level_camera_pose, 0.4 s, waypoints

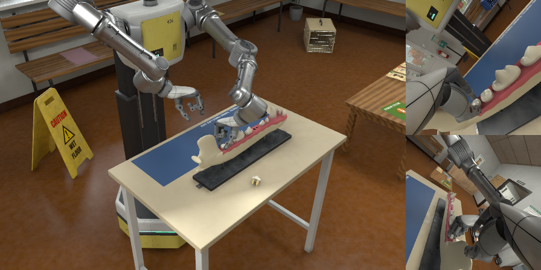R -41 766 1245, 31 95 -7, 91 -28 31, 21, tips 14 25 134, 16 77 136, 7 46 80, -11 43 71. L 69 922 1269, -19 97 -18, 72 2 -70, 4, tips 16 -36 134, 17 -63 135, 7 -49 68, -12 -47 60. Base. Camera 1064, -1 57 82, 100 1 0
R490691561531595493591472531021t500500500i500500500m500500500r500500500 L517731567481597482572502430004t500500500i500500500m500500500r500500500 B500500500

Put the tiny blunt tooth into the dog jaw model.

R488691563531595493591472531034t499490500i500508500m500501499 L517731567481597482571501430006t500501500i500499500
